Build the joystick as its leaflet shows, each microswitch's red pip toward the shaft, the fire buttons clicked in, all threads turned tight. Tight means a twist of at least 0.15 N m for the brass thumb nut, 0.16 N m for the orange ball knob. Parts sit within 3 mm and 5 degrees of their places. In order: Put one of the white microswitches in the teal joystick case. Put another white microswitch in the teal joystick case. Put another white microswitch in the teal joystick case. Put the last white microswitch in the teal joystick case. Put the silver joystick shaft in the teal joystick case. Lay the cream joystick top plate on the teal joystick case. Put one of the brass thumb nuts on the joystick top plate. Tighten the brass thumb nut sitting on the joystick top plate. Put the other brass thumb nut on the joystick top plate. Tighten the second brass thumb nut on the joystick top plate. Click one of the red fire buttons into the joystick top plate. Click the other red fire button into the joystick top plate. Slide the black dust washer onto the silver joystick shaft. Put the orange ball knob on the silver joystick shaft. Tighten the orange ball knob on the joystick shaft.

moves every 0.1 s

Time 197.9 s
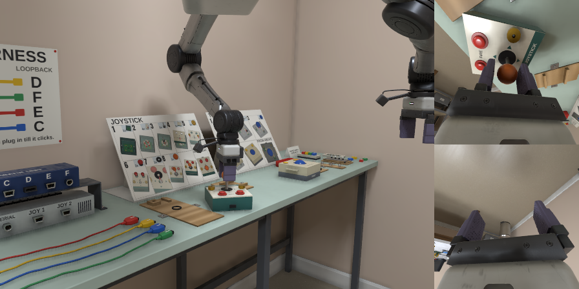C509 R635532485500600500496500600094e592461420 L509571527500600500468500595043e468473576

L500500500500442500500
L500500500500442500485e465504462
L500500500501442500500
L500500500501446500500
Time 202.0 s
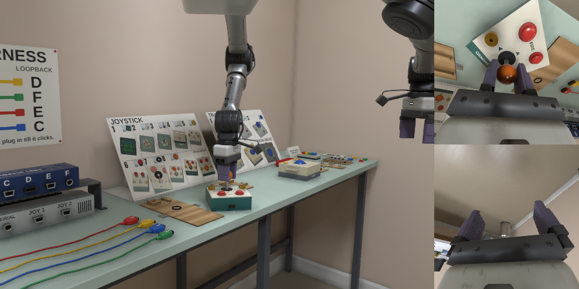C509 R635532485500600500496500600094e592461420 L509571528500600500449500414033e521472588

hold
hold
L500500499
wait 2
L500496500
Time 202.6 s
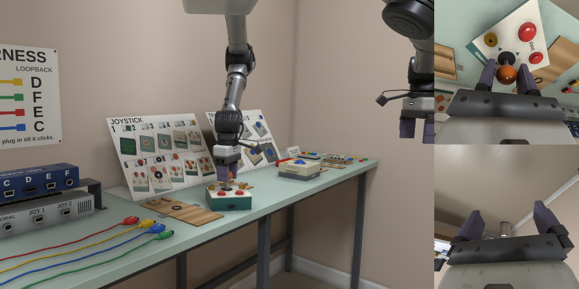C509 R635532485500600500496500600094e592461420 L509571527500600500449500414042e521472588

L500492500
L500484499
L501477497500500500518
L502469490
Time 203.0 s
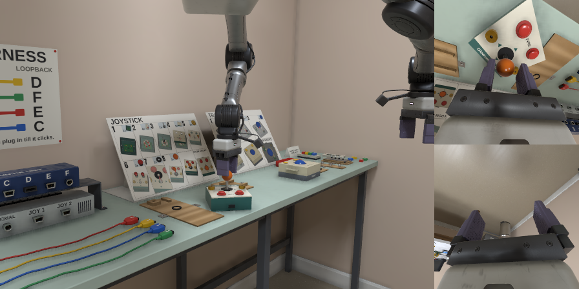C509 R635532485500600500496500600094e592461420 L509565527500600500449500414042e521469590

L504464481e507496502
L506464469
L509469463
L507480463
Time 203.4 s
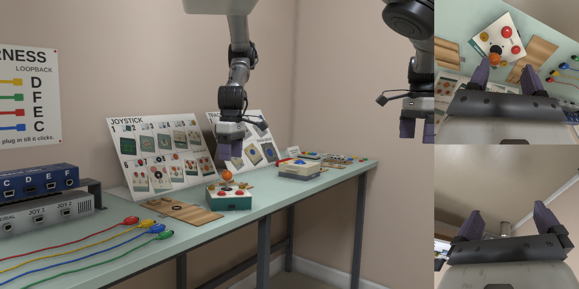C509 R635532485500600500496500600094e592461420 L511551516500600500449500414060e524470589

L506490469
L504498479
L503501489
L501502496
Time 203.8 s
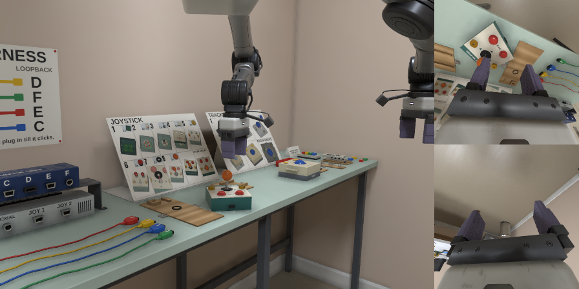C509 R635532484500600500496500600094e592461420 L513549507500600500448500414060e527476583

L500501499
hold
hold
hold
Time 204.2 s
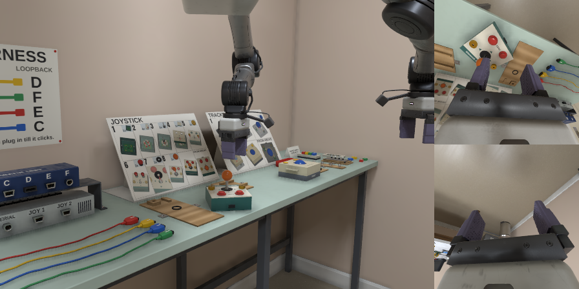C509 R635532485500600500496500600094e592461420 L513549506500600500449500414060e527477583

hold
hold
hold
hold
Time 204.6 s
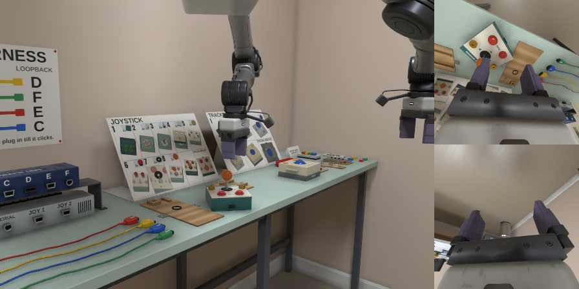C509 R635532485500600500496500600094e592461420 L513549506500600500449500414060e527477583

done
